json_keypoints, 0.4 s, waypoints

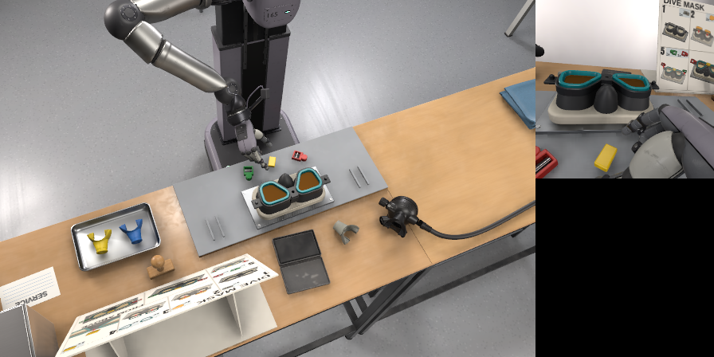R 467 -146 52, 29 57 -77, 89 -45 0, 39, tips 12 4 105, 13 75 106, 5 36 62, -8 34 56. Base. Camera 1108 -427 1163, -45 20 -87, 32 94 5
{"arm": {"points": [432.0, -214.5, 144.6, 440.5, -132.8, 52.3, 492.9, -159.0, 52.5], "thumb": [12.4, 4.4, 104.5], "index": [12.6, 75.0, 106.2], "middle": [5.0, 36.1, 62.4], "ring": [-8.2, 33.8, 55.7]}, "base": [0.0, 0.0, 0.000]}

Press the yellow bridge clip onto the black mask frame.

{"arm": {"points": [439.3, -207.0, 130.9, 452.2, -127.6, 38.7, 494.7, -148.5, 38.9], "thumb": [12.4, 11.5, 104.5], "index": [12.6, 67.0, 105.4], "middle": [4.9, 36.1, 62.5], "ring": [-8.2, 33.8, 55.8]}, "base": [0.1, 0.0, 0.000]}
